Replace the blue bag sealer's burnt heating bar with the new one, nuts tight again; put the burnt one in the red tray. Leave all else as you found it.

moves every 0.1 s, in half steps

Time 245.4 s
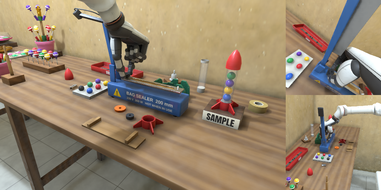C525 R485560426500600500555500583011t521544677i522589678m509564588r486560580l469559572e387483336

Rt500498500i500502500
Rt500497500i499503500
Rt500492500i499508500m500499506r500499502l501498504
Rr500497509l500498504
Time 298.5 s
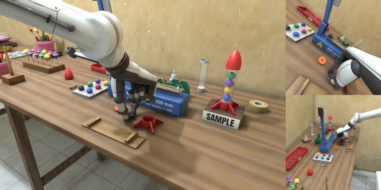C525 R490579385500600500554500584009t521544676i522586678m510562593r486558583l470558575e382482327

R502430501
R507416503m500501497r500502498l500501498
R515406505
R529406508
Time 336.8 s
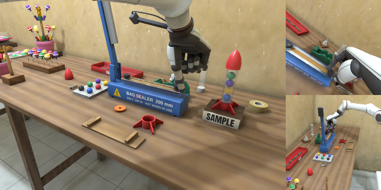C525 R530560397500600500555499584000t505551677i535580678m509563599r486559588l469558579e416496337

Rt517510497i493489494
Rt518510497i493488494
Rt515513496i494486494
Rt514514496i496485495
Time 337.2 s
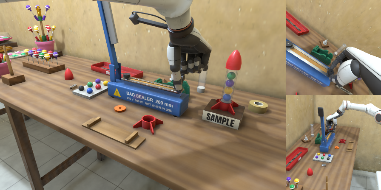C525 R530560397501600500555500583007t514545677i527584678m509563599r486559588l469558579e417496337

Ri498485495
Rt504498500i498502500
Rt501495500i499505500
Rt499495500i501505500
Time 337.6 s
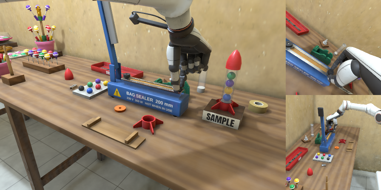C525 R530560397500600500555500583013t520541677i522587678m509563599r486559588l469558579e416496337

Rt494498500i507502500
Rt487504500i513497500
Rt484508500i516492500
Rt487510500i511491500
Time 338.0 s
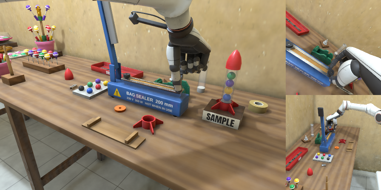C525 R530560397500600500555500583011t508542678i535586678m509563599r486559588l469558579e416496337

Rt497511499i503490498
Rt507514499i495487497
Rt513515498i492484495
Rt514508499i494489496
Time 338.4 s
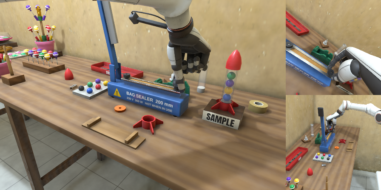C525 R530560397500600500555500583000t504552677i538578678m509563599r486559588l469558579e416496337

Ri494490496
Rt515508498i494490495
Rt515509498i493489495
Rt517509498i493489495
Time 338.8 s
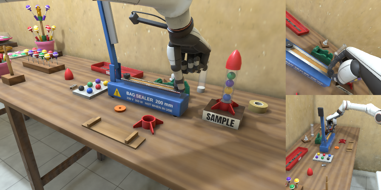C525 R530560397501600500555499584000t505550676i535580678m509563599r486559588l469558579e416496337

Rt518510498i493489495
Rt519511497i493488495
Rt518511497i494487495
Rt518511497
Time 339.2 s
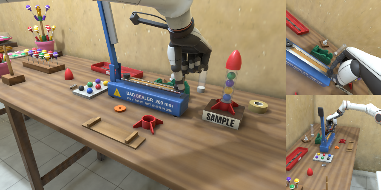C525 R531560397501600500555499584002t509550675i525583678m509563599r486559588l469558579e417496337

Rt512493502i497502500
Rt511489502i499506500
R489496504501502503500t510489502i500506500
Rt501495501i504504500
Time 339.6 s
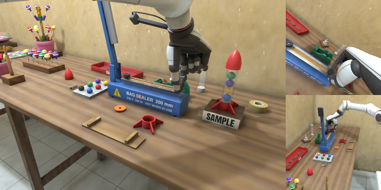C525 R530560397500600500555500584014t520540677i523588678m509563599r486559588l469558579e416496337

Rt490501500i511499500
Rt484506500i515494500
Rt485509500i514491500
Rt493510499i506491499
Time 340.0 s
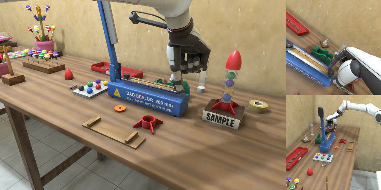C525 R530560397500600500555500583009t505544678i538584678m509563599r486559588l469558579e416496337

Rt504513499i498489498
Rt511515499i493485496
Rt514509500i493488497
hold
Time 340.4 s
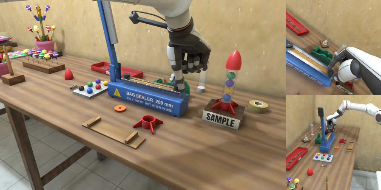C525 R530560397500600500555500583000t505551678i538578678m509563599r486559588l469558579e416496337

Rt514509498i494490495
Rt514510498i494489495
Rt515511497i493489494
Rt515512496i493489494
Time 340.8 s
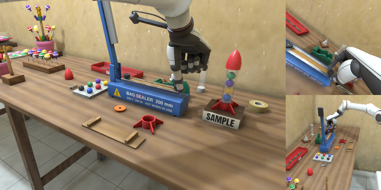C525 R530560397500600500555500583004t509547678i533581679m509563599r486559588l469558579e417496337

Rt515513495i493488494
R496498498t514515495i494486494
Rt513516495i496485495
Rt505499500i496501500
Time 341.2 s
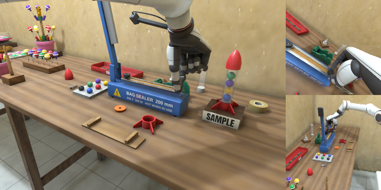C525 R530560397500600500555500583009t519544677i523585678m509563599r486559588l469558579e417496337

Rt502497500i499503500
Rt500495500i500505500
Rt498497500i502503500
Rt492500500i508501500
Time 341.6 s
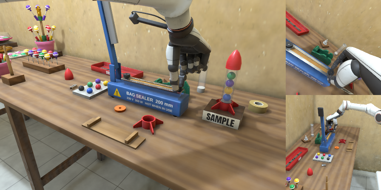C525 R530560397500600500555500583016t520539677i523589678m509563599r486559588l469558579e416496337

Rt485505500i514496500
Rt484509500i516492500
Rt489510500i510491500
Rt500511499i501490498
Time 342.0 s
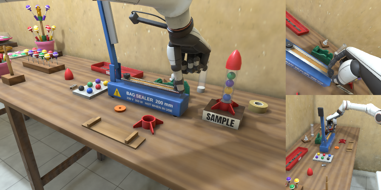C525 R530560397500600500555500583005t503546678i540582678m509563599r486559588l469558579e416496337

Rt509514498i494486496
Rt513514498i492485495
Rt514508500i494489497
Rt514507499i494489496
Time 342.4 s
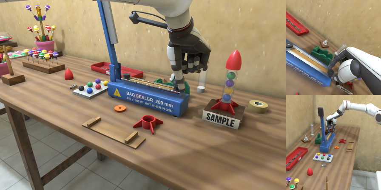C525 R530560397500600500555500583000t505551677i537579678m509563599r486559588l469558579e416496337

Rt515508498i494489495
Rt514509497i493489494
Rt515511497i493488494
Rt515512496i493487494
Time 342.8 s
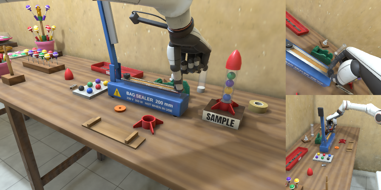C525 R530560397500600500555500583005t511546677i532583678m509563599r486559588l469558579e417496337

Rt514514496i494486495
Ri495485495
Rt510517495i497485495
Rt503499500i497502500
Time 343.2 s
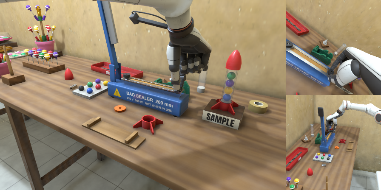C525 R530560397500600500555500583009t520543678i523585678m509563599r486559588l469558579e417496337

Rt501496500i499505500
Rt500496500i501505500
Rt495498500i506503500
Rt488502500i512498500
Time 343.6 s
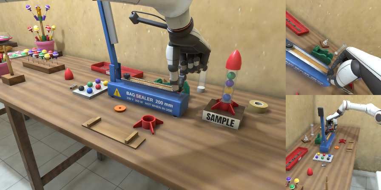C525 R530560397500600500555500583016t519539678i524589678m509563599r486559588l469558579e416496337

Rt483507500i515493500
Rt486509499i513491499
Rt495510499i505491499
Rt506513499i497488497
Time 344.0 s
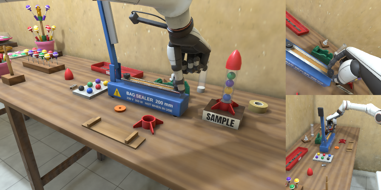C525 R530560397500600500555500583003t502548677i540581678m509563599r486559588l469558579e416496337

Rt512515499i492485496
Rt514509500i493488497
Ri494489496
Rt514508498i494490495
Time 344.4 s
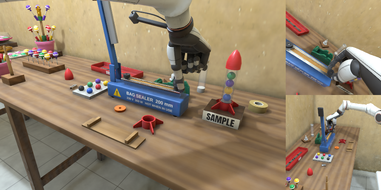C525 R530560397500600500555500583000t507550678i537579679m509563599r486559588l469558579e416496337

Rt514510497i494489494
Rt514511496i493489494
Rt515512496i493488494
Rt515513496i493487495
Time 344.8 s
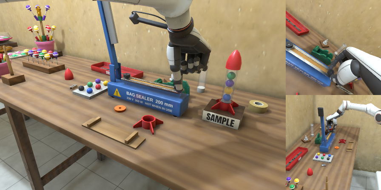C525 R530560397500600500555500583005t511546677i531583678m509563599r486559588l469558579e417496337

Rt514514496i494486495
Rt512516495
Rt505499500i496501500
Rt504497500i499504500
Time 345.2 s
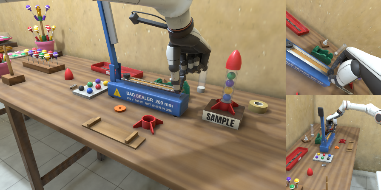C525 R530560397500600500555500583010t517543677i523585678m509563599r486559588l469558579e417496337

Rt503496500i499505500
Rt499497500i503504500
Rt490500500i509500500
Rt484505500i515495500
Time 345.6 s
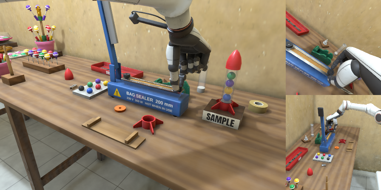C525 R530560397500600500555500583016t517539677i526589678m509563599r486559588l469558579e416496337

Rt484509500i515492500
Rt492510500i509491500
Rt502512499i499489498
Rt510515498i493485496
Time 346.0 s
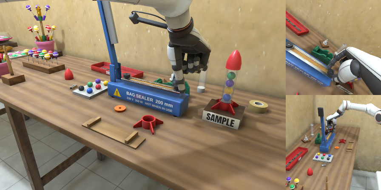C525 R530560397500600500555500583000t503550677i540579678m509563599r486559588l469558579e416496337

Rt512514498i492485495
Rt514508499i494489496
Ri494489495
Rt515508498i494489495
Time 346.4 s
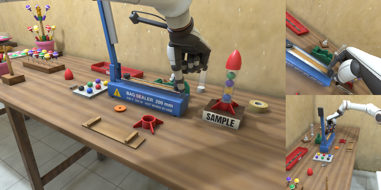C525 R530560397500600500555500583000t506551677i537579678m509563599r486559588l469558579e416496337

Rt515509498i493489495
Rt517510497i493489494
Rt518510497i493488495
Rt518511497i493487495
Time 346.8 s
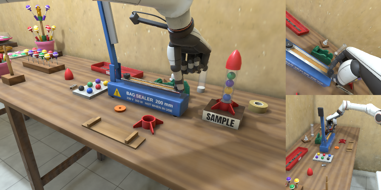C525 R530560397500600500555500584003t508549676i530582678m509563599r486559588l469558579e417496337

Rt518512497
Ri497486495
Rt510493501i498503500
Rt508490501i499506500
